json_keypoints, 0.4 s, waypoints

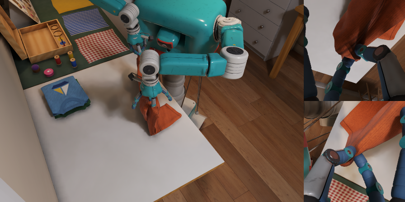R 261 -71 182, -13 13 -98, 69 -70 -19, 0, tips 0 -6 124, 76 0 122, 0 8 124, -80 0 120. L 504 148 184, -3 3 -100, -70 -72 0, 2, tips 0 8 123, 75 0 122, 0 -7 123, -76 0 122. Base. Camera 1077 497 982, -55 -34 -76, -53 85 0
{"right": {"points": [276.5, -87.2, 300.0, 254.0, -64.1, 184.0, 267.9, -78.3, 180.2], "thumb": [0.0, -5.9, 124.3], "index": [75.7, 0.0, 122.1], "middle": [0.0, 7.8, 124.3], "ring": [-80.5, 0.0, 120.3]}, "left": {"points": [508.2, 143.7, 303.8, 496.7, 140.0, 183.9, 511.9, 155.5, 184.0], "thumb": [0.0, 8.3, 123.1], "index": [75.2, 0.0, 121.9], "middle": [0.0, -6.8, 122.7], "ring": [-75.7, 0.0, 121.8]}, "base": [0.0, 0.0, 0.000]}

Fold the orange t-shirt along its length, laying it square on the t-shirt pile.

{"right": {"points": [258.7, -69.3, 307.1, 235.4, -45.1, 191.5, 249.2, -59.0, 187.5], "thumb": [0.0, 4.8, 118.4], "index": [76.3, 0.0, 121.7], "middle": [0.0, -7.2, 116.1], "ring": [-84.9, 0.0, 117.7]}, "left": {"points": [490.8, 161.2, 312.2, 478.7, 159.9, 192.4, 492.7, 174.3, 192.5], "thumb": [0.0, 0.5, 119.0], "index": [76.1, 0.0, 122.0], "middle": [0.0, 3.3, 116.2], "ring": [-75.4, 0.0, 122.0]}, "base": [-0.2, 0.0, 0.000]}
